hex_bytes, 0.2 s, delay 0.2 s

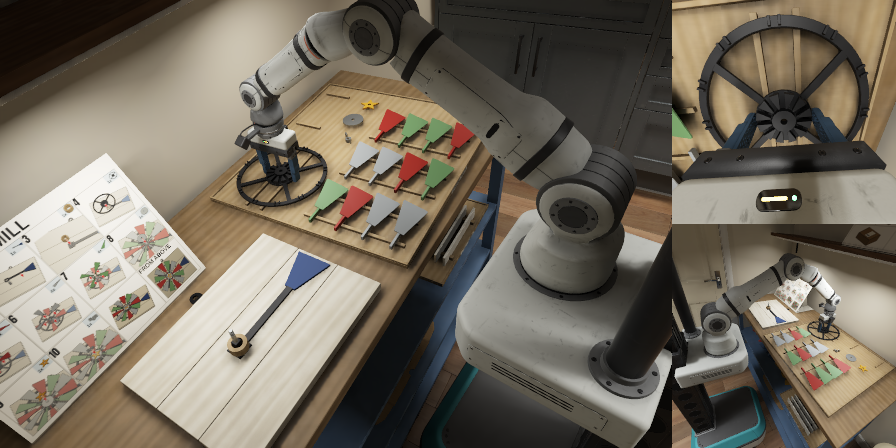R -231 716 931, -1 100 -1, -86 0 51, 79. Base. Camera 744, -9 70 71, 99 13 0

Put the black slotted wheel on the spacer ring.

8158006E78008008005E9800800800
